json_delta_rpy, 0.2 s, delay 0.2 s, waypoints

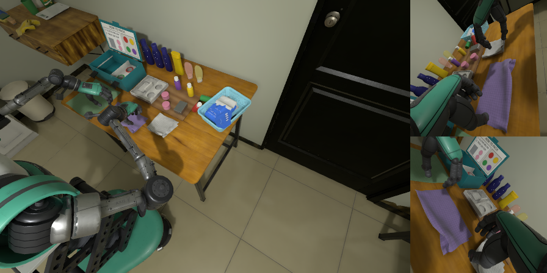R 512 4 819, 10 5 -99, 88 46 11, 39, tips 15 20 124, 21 74 126, 4 73 125, -13 74 121, -27 76 109. L 522 207 812, 4 -3 -100, -60 80 -5, 36, tips 15 -21 125, 21 -73 126, 4 -72 125, -12 -72 121, -28 -75 109. Base. Camera 227 -613 1528, 42 30 -86, 48 -87 -7

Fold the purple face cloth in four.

{"right": {"position": {"x": 4.6, "y": -20.7, "z": 5.9}, "rotation": {"roll": -1.2, "pitch": 2.1, "yaw": -4.1}, "thumb": {"thumb_x": -0.6, "thumb_y": -1.5, "thumb_z": 0.6}, "index": {"index_x": -0.2, "index_y": -0.8, "index_z": -0.9}, "ring": {"ring_x": 0.0, "ring_y": 0.2, "ring_z": -0.1}, "little": {"little_x": 0.1, "little_y": 0.1, "little_z": 0.0}}, "left": {"position": {"x": 11.4, "y": -47.0, "z": -14.3}, "rotation": {"roll": 1.1, "pitch": 1.1, "yaw": -18.7}, "grip": 0.37, "thumb": {"thumb_x": 0.3, "thumb_y": 0.7, "thumb_z": -0.6}, "index": {"index_x": 0.0, "index_y": 0.1, "index_z": 0.0}, "middle": {"middle_x": 0.2, "middle_y": 0.0, "middle_z": 0.0}, "ring": {"ring_x": -0.3, "ring_y": 0.8, "ring_z": 0.3}, "little": {"little_x": 0.2, "little_y": 0.0, "little_z": -0.2}}, "base": {"forward": -0.7, "left": 0.0, "turn_left": 0.0}}
